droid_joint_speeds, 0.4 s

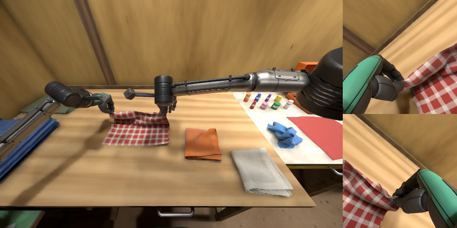R joints 112 19 -105 101 53 -74 91, 559 35 929, 14 0 -99, 99 0 14, 0, tips 15 42 124, 22 50 126, 4 48 126, -13 47 122, -28 49 109. L joints 40 55 -23 111 44 -72 29, 576 288 906, 13 0 -99, -99 6 -13, 0, tips 14 -47 121, 17 -60 126, 4 -54 124, -13 -51 122, -28 -52 109. Torso joints 205. Base. Head 0 32. Camera 165 0 1260, 75 0 -66, 0 -100 0

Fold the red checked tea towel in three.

[0.01, 0.04, -0.09, 0.29, -0.24, -0.08, 0.27, 1.00, 0.000, 0.000, 0.000, 0.000, 0.000, 0.000, 0.000, 0.000, 0.000, 0.000, 0.000, 0.000, 0.000, 0.000, 0.000, -0.35, 0.20, 0.17, 0.26, -0.05, 0.20, 0.18, 1.00, 0.000, 0.000, 0.000, 0.000, 0.000, 0.000, 0.000, 0.000, 0.000, 0.000, 0.000, 0.000, 0.000, 0.000, 0.000, 0.002, 0.000, 0.000, 0.000, 0.00, 0.00]
